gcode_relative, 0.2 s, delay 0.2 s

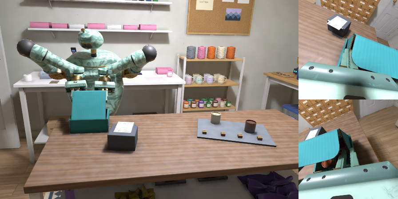R 482 -91 133, 84 -1 -55, -7 -99 -9, 13. L 507 66 135, 86 0 -51, 5 -100 8, 2. Base. Camera 1704 81 528, -93 18 -31, 18 98 2

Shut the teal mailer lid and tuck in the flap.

T1 G91 G1 X5.9 Y-14.9 Z6.8 A-4.2 B6.8 C8.3 S12.6
T2 G91 G1 X0.0 Y0.0 Z0.0 A0.0 B0.0 C0.0 S0.0
